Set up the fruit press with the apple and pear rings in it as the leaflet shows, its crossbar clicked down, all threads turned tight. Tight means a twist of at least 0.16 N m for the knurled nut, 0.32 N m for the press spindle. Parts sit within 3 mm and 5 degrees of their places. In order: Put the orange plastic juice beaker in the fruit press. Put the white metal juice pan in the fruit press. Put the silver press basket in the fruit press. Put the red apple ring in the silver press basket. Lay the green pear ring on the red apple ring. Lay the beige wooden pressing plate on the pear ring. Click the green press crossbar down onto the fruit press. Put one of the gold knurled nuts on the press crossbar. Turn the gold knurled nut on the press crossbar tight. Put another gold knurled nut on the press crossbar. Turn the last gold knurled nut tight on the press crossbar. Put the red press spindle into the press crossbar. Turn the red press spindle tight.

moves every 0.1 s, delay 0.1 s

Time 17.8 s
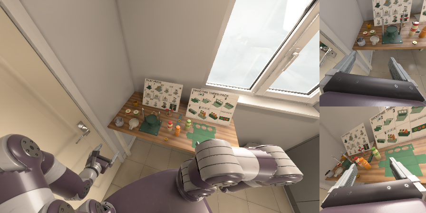C544 R575666329494529596596529498094e578581273 L428654316507550586590535473094e422557268

hold
B501500496
B505502487
B510503474
B514504460
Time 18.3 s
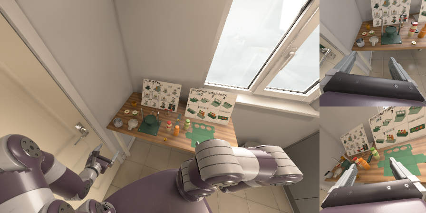C544 R574666329493529596596530498094e577581274 L428654317507550586590535473094e422557267

R498500502 L498501502 B518505448
B522506439
L499500501 B525507431
B527507425
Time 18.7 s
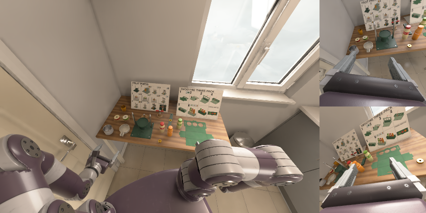C544 R575666329494529596596529498094e578581274 L428654316507550586590535473094e422557265

B529508421
B529508421
B528507423
B526506428
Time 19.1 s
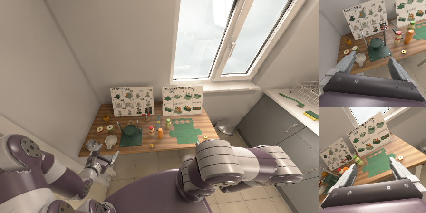C544 R575666328494529596596529498094e578581274 L428654316507550586590535473094e423557264

B523506435
B520506444
B516505454
B512504467
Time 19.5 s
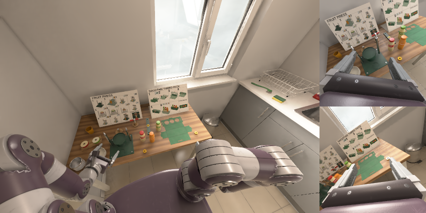C545 R575666328493529595596529498094e578581273 L428654316507550586590535473094e422557265

R500499499 B507502481
hold
hold
hold
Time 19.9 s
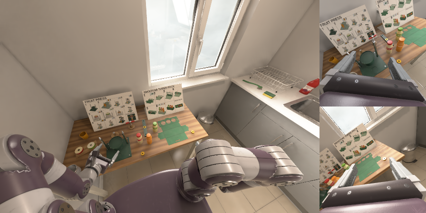C545 R575666328494529595596529498094e578581272 L428654316507550586590535473094e422557267

hold
hold
hold
hold
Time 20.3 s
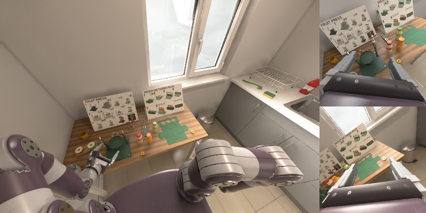C544 R575666329494529596596529498094e578581273 L428654316507550586590535473094e422557268

hold
L484496509500495506480
L466493519501488512500
L451492527501482515500
L443493532502478516500
